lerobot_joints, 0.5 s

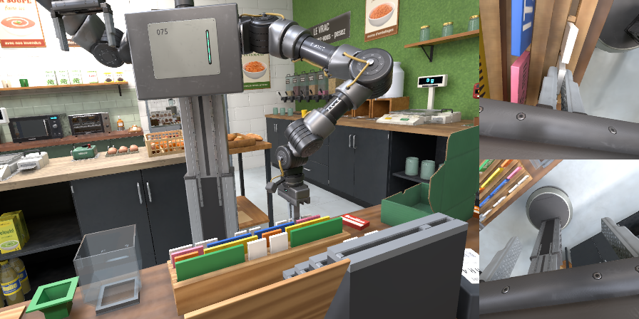R joints 138 35 -91 138 -76 45 -161, 332 -199 599, 0 0 -100, 0 -100 0, 110. L joints 58 45 -124 114 -42 -41 79, 268 306 53, 0 0 -100, -93 -38 0, 8. Torso joints 931. Base. Camera 1046 184 447, -97 -4 -23, -2 100 -8
{"right_j1.pos": 137.7, "right_j2.pos": 34.7, "right_j3.pos": -90.7, "right_j4.pos": 137.6, "right_j5.pos": -75.8, "right_j6.pos": 45.5, "right_j7.pos": -161.3, "right_grip.pos": 100, "left_j1.pos": 58.3, "left_j2.pos": 45.2, "left_j3.pos": -123.7, "left_j4.pos": 113.9, "left_j5.pos": -41.8, "left_j6.pos": -41.0, "left_j7.pos": 79.4, "left_grip.pos": 7, "t1.pos": 930.5, "forward.pos": 0.0, "left.pos": 0.0, "turn_left.pos": 0.0}

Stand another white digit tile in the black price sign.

{"right_j1.pos": 137.7, "right_j2.pos": 34.8, "right_j3.pos": -90.7, "right_j4.pos": 137.6, "right_j5.pos": -75.8, "right_j6.pos": 45.5, "right_j7.pos": -161.3, "right_grip.pos": 100, "left_j1.pos": 60.5, "left_j2.pos": 45.9, "left_j3.pos": -123.6, "left_j4.pos": 117.4, "left_j5.pos": -45.2, "left_j6.pos": -41.5, "left_j7.pos": 82.7, "left_grip.pos": 0, "t1.pos": 930.6, "forward.pos": 0.1, "left.pos": 0.0, "turn_left.pos": 0.0}
